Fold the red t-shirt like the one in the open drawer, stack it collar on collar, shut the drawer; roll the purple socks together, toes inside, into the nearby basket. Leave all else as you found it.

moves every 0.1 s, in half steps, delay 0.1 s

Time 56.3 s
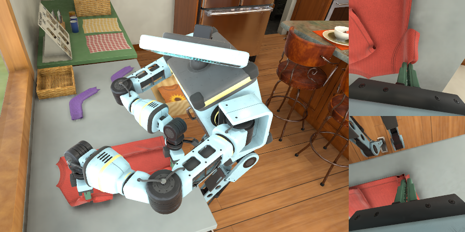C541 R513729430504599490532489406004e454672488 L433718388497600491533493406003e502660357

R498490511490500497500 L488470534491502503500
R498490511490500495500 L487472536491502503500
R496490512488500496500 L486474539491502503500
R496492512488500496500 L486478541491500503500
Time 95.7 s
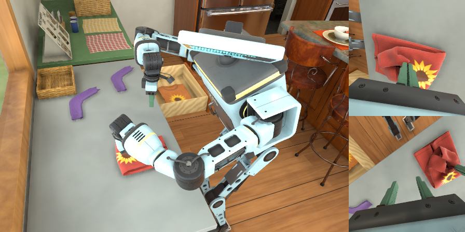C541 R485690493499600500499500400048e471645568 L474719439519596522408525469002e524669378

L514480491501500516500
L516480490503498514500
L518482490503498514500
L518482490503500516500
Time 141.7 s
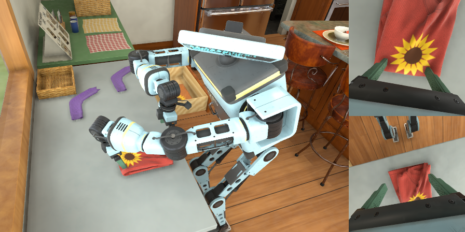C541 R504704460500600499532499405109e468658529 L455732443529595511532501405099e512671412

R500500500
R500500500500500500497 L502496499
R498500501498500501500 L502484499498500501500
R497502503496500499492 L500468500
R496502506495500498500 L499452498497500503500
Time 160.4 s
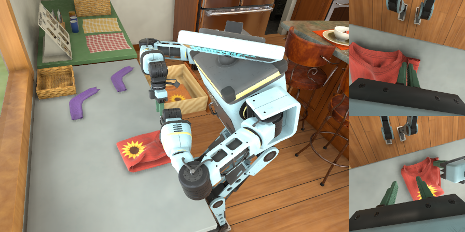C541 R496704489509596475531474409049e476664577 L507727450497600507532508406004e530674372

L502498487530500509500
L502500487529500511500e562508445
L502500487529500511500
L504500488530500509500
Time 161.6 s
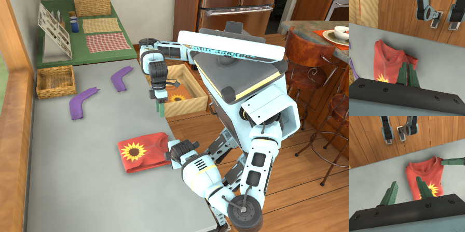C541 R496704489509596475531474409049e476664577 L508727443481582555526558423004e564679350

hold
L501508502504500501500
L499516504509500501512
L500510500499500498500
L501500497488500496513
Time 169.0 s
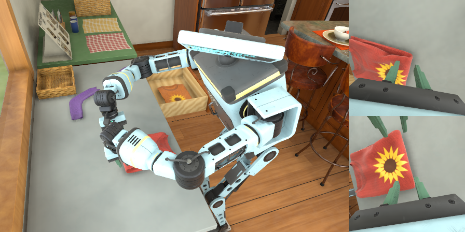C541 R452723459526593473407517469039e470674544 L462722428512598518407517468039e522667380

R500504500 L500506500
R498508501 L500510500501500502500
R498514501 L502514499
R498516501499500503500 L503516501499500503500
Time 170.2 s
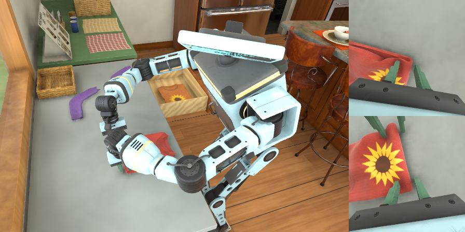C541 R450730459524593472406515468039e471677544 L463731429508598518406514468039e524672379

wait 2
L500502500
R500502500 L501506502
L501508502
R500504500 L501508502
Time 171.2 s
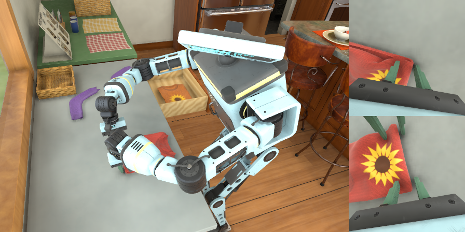C541 R451731459524593472406515468039e471677544 L463733429508598518406514468039e524673380

R499502498 L501508502
R499502498498500501494 L503510501500500500494
R502502499
R503502501500500500493 L504508501500500500494
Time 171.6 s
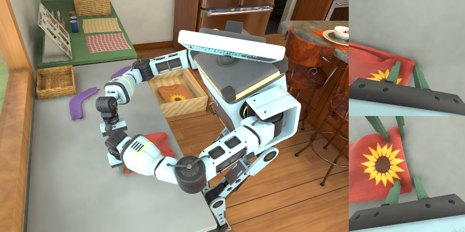C541 R451731459524593471406514468033e471678544 L463733429508598518406514468033e524673380

R503502501 L505506502
R504502501500500500493 L504506501500500500493
R505502502 L505506502
R505500502500500500496 L507508502498498501495
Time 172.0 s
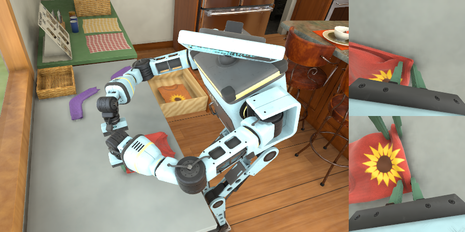C541 R452732459524593472406514468022e472678545 L464733430509598518406514469022e524673379

R505502502 L506506500
R504502501500500500491 L506506500500500500490
R507502502500500500491 L509506501500500500491
R512502504502500499494 L512506504500500500494
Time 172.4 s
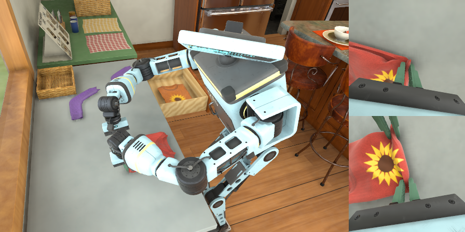C541 R453731459523593471406514468011e472678546 L465733430508598518406514468011e525673378

R512502504502500499494 L512506504500500500494
L507506502500500500495
L504508499
hold
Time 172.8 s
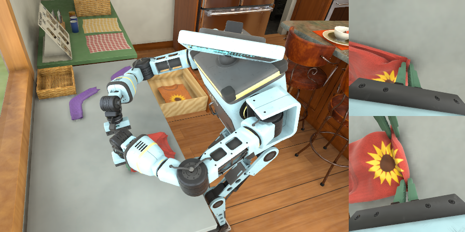C541 R455731460523593472406514468007e472678547 L467733431508598518406513468007e526673377

hold
hold
L502508499
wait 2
R503500501 L504504501
R504494501500498500500 L506498500
R505488502 L506492500499498498500
R507482502500498500500 L506484500
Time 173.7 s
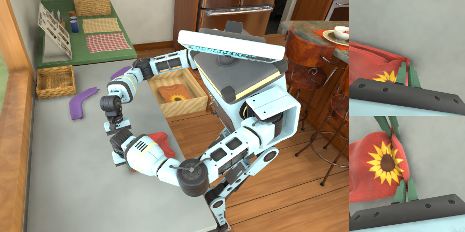C541 R455730460524593472407514467007e472678548 L467732431508598518406514468007e526673377

R510476503 L507478502
R510472503500498500500 L509472501500498500500
R512470504500496500500 L511468502
R515466506 L512464504499498498500
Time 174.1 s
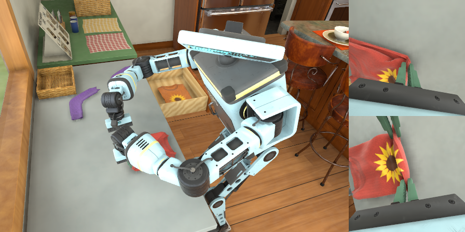C541 R457725461524593472407514466007e471675549 L469727431508598518407514466007e527671375

R516464505 L514464504
R517464507 L516462503498500501500
R519464506499500503500 L516462505499502503500
R519462506 L517462507
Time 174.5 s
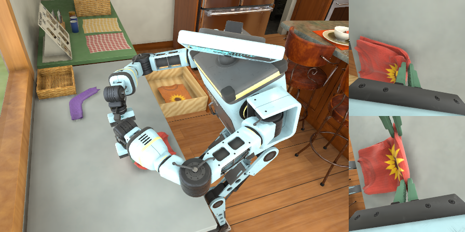C541 R461717462524593472407513465007e470672552 L472718432508598517407513465007e527667373

R517464507499500503500 L519462506499500503500
R517464507499500503500 L519462506499500503500e504476488
R519464506499500503500 L518464504499502503500
R519464506499502503500 L516464505499502503500
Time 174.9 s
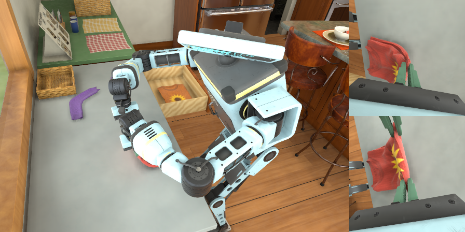C541 R465709464521593471407510465007e470669555 L476710434506598516407511466007e528663371

R519464506499502503500 L517464507499502503500
R519464506499500503500 L517464507499502504500
R516464505499500503500 L516462505
R515462506499502504500 L516460505499500503500
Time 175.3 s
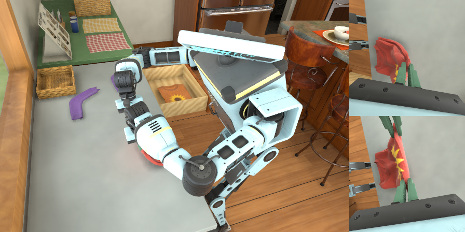C541 R469701465519593470406508466007e469666557 L480702435503599516406508467007e529659369

R515462506 L515462506499500503500
R516462505499500503500 L515462506499502503500
R515462506 L514462504499502503500
R515460506501500502500 L514460504
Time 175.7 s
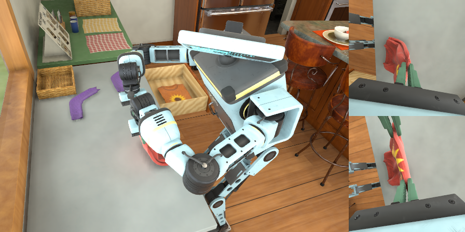C541 R473692466516594469406505466007e469662558 L484693436501599515406506467007e529655368

R514460504499502503500 L514460504499500503500
R514462504499500503500 L512460504
R512462504499500503500 L513460506499502503500e501472497
R514460504 L512462504499502503500
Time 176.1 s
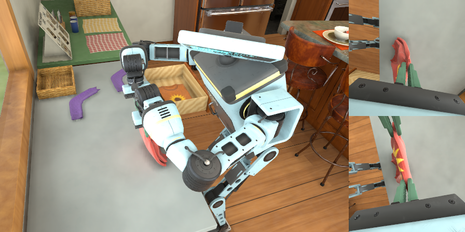C541 R476683467514594468406503467007e469657558 L486684437499599514406504467007e529650368

R514462504501500502500 L511462502
R512464504 L511462502499500503500
R510468503499500503500 L510466505
R508470504499502503500 L508472504501502502500
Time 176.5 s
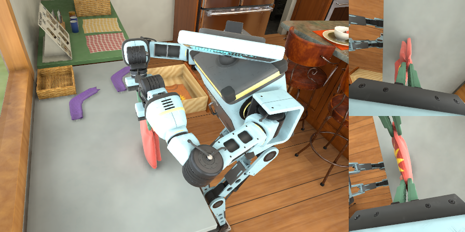C541 R479675468513594468406502467007e468653557 L489676438497599513405502468007e529645369

R508476504 L505476502
R507480502 L504480501
R504484501e500484500 L504484501498500501500
R502488499499500503500 L503488501
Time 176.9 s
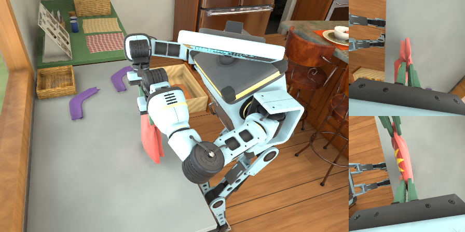C541 R480670469512594468405501468007e468650557 L490671438497599513405501468007e529643369

hold
R501498502500500500500 L500498500
hold
hold
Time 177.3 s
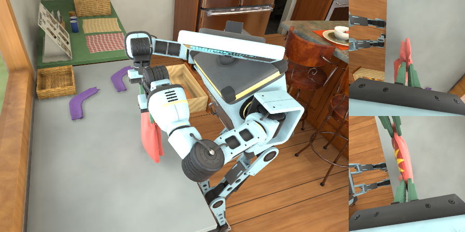C541 R481669469511594467405500468007e468649558 L491670439496599513405501468007e529642369

hold
hold
hold
hold
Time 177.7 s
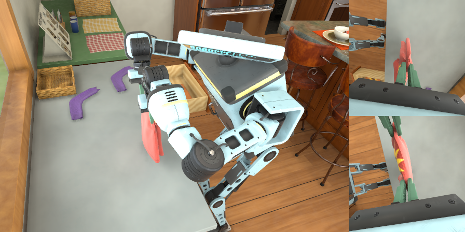C541 R481669469511594467405500468007e468649558 L491670439496599513405501468007e529642369

hold
hold
hold
hold
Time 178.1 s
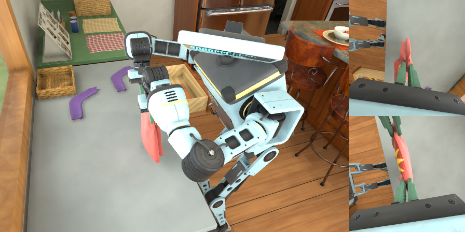C541 R481669469511594467405500468007e468649558 L491670439496599513405501468007e529642369

hold
hold
hold
hold
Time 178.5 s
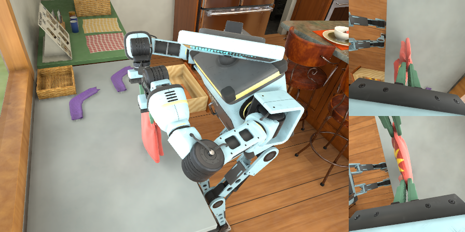C541 R481669469511594467405500468007e468649558 L491670439496599513405501468007e529642369

R496498501500496500500 L501496504501496502500
R493498504500492500500 L503492508501492504500
R492498509500490500500 L505494513501490502500
R492498513500488500500 L505498520500488500500
R489500517500484500500 L506498525500484500500
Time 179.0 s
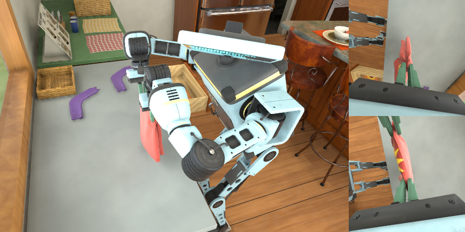C541 R479668470513594468408500462007e468650559 L491669441494599513407500462007e528641370

R486500520500480500500 L508498529500480500500
R486500522500476500500 L508500531500478500500
R486500522500476500500 L507500533500476500500
R486500522502476499500 L508500535500476500500
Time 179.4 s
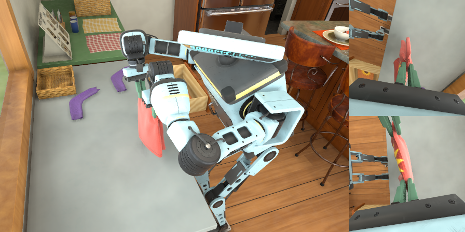C541 R476668474518594470415500448006e469651561 L493669447492599512414500448007e525639374

R486500522502476499500 L508500537500476500500e487482523
R486500520500476500500 L508500537500474500500
R487500519500476500500 L508500537501474502500
R488502521500476500500e501492510 L508500537500476500500
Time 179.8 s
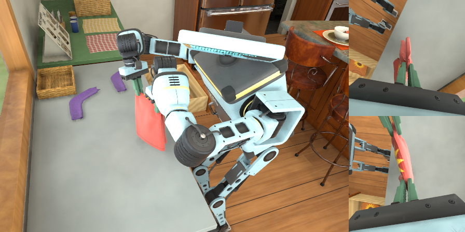C541 R473668479523594474426500433006e469652562 L495669456490599510426499433007e522636380

R487500519500476500500e502482512 L507498538500476500500
R487498519500476500500e501486504 L505498539500476500500
R489498518500474500500e502484506 L505500539502476499500
R489500518500474500500e503478508 L505502539502476499500
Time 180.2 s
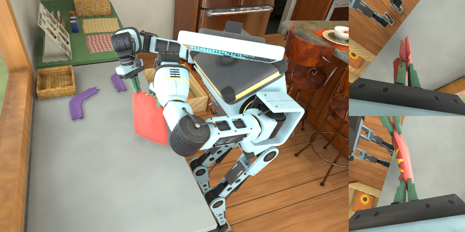C541 R470668483527594479440500420006e470648564 L496669464488599508440499420007e518633388

R489500517500476500500e503478508 L505500539500476500500
R491498516500476500500e503476503 L505498540500476500500
R491500518502476499500e502482499 L503500541500476500500
R491500516500476500500e503482501 L501498540501476502500
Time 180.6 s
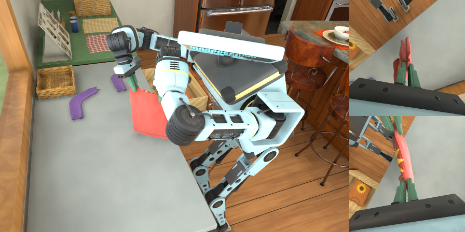C541 R468668487531594485456500410006e470644566 L497669473487599506456500410007e515629396

R493504515500476500500e501486504 L501502540500476500500
R493498515500478500500e503478503 L501498540500476500500e493484542
R494498515502480499500e503478503 L502500537500478500500e494486538
R496494512500482500500e505474502 L502496531501482502500
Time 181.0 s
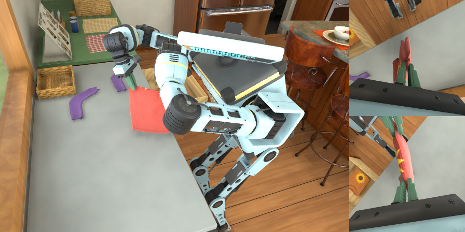C541 R466668490533594490473500404006e471639566 L497668482486599503473500404007e514626406

R497504510500484500500e503486503 L502504525500486500500
R496500506500488500500e502488499 L499500517502488499500
R498502505500492500500 L500500513502492499500
L500498506501496502500
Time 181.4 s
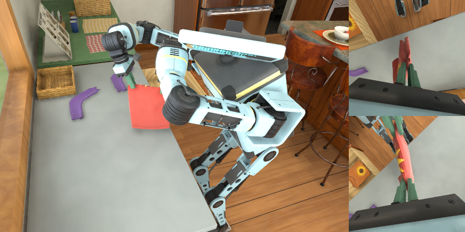C541 R466668492534594494483500401006e472637567 L497669487486599503483500401007e513625410

L501500502
hold
hold
hold
